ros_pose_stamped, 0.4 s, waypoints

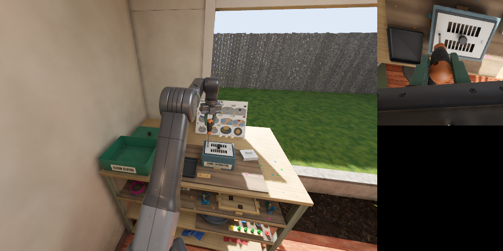R 530 -469 1144, -2 0 -100, -34 -94 1, 33. Camera -87 -40 1577, 77 -37 -52, -43 -90 0
pose: {position: {x: 0.5303, y: -0.4689, z: 1.1442}, orientation: {x: 0.985, y: -0.172, z: -0.009, w: 0.003}}
gripper: {position: 0.0330}

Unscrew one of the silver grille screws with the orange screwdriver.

pose: {position: {x: 0.5298, y: -0.4648, z: 1.1422}, orientation: {x: 0.953, y: 0.304, z: -0.003, w: 0.008}}
gripper: {position: 0.0233}
